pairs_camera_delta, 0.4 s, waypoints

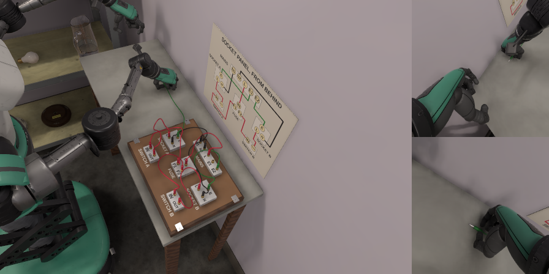R -168 -210 1235, -12 51 85, 90 -30 30, 5, tips 17 33 106, 18 61 107, 6 44 75, -10 40 66, -21 39 59. L -311 -425 1190, -10 57 81, -99 0 -12, 36, tips 15 -12 112, 15 -82 113, 6 -44 75, -10 -41 66, -21 -39 59. Base. Camera 900, 10 -57 -82

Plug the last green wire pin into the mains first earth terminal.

R: position x=+0 y=+1 z=+2 rotation rx=-0.4 ry=+0.0 rz=-0.1 grip=-5 thumb thumb_x=+0 thumb_y=+4 thumb_z=+1 index index_x=+0 index_y=-5 index_z=+0 middle middle_x=+0 middle_y=+1 middle_z=+0 ring ring_x=+0 ring_y=-1 ring_z=+0 little little_x=-1 little_y=+0 little_z=+0 | L: position x=+0 y=+0 z=+1 rotation rx=+0.4 ry=-0.4 rz=+0.3 thumb thumb_x=+0 thumb_y=+0 thumb_z=+0 index index_x=+0 index_y=+0 index_z=+0 middle middle_x=+0 middle_y=+0 middle_z=+0 ring ring_x=+0 ring_y=+1 ring_z=+0 little little_x=+0 little_y=+0 little_z=+0 | base forward=+0 left=+0 turn_left=+0.1
